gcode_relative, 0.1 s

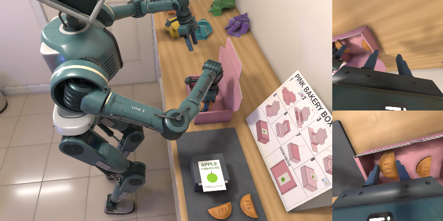R 492 -64 57, -9 0 -100, 0 100 0, 45. L 486 224 179, 28 -17 -94, 50 87 0, 50. Base. Camera 275 -841 917, 4 67 -74, 100 -10 -3

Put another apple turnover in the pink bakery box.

T1 G91 G1 X-0.4 Y-0.2 Z-5.7 A-0.2 B1.2 C-0.4 S43.4
